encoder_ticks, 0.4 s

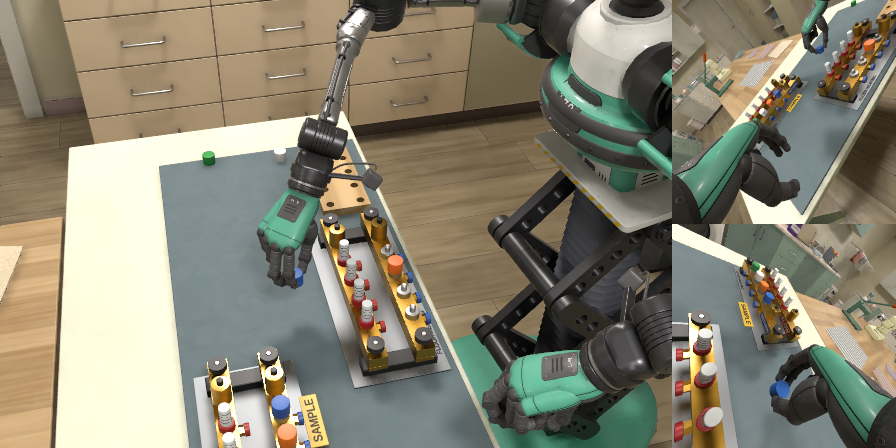R joints 99 25 -110 83 75 -37 31, 587 8 95, 2 1 -100, 79 62 2, 19, tips 15 29 124, 23 63 125, 6 63 125, -10 40 60, -21 40 55. L joints 100 102 -97 111 105 -54 -28, 417 419 170, 0 -1 -100, -85 53 0, 42, tips 15 -18 124, 24 -75 126, 6 -75 125, -9 -40 66, -21 -39 60. Torso joints 265. Base. Camera 821 857 945, -26 -72 -65, -94 34 0
3171,2327,799,2993,2902,1626,2406,19,15,29,124,23,63,125,6,63,125,-10,40,60,-21,40,55,3186,3208,947,3315,3242,1434,1732,42,15,-18,124,24,-75,126,6,-75,125,-9,-40,66,-21,-39,60,265,0,0,2048

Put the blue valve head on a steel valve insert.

3257,2463,787,3292,2782,1547,2600,4,16,43,120,22,57,123,6,56,122,-10,41,57,-21,41,53,3186,3209,948,3317,3242,1434,1732,41,15,-18,124,23,-74,126,6,-75,125,-9,-40,66,-21,-39,60,265,0,0,2048
